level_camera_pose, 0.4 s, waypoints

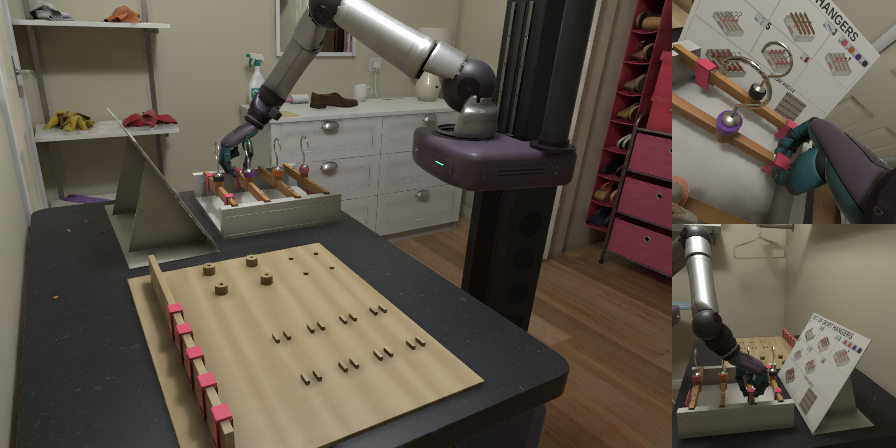R -264 393 1343, 1 100 -1, -90 0 -43, 15, tips 15 30 124, 24 59 125, 7 60 124, -10 43 56, -22 41 51. Base. Camera 1223, 1 37 93, 100 -3 0
R434598586501600499410500457015t500500500i500500500m500500500r500500500l500500500 B500500500

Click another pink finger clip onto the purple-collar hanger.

R434592586501600499410500457022t500495500i500505500m501505500r501499500
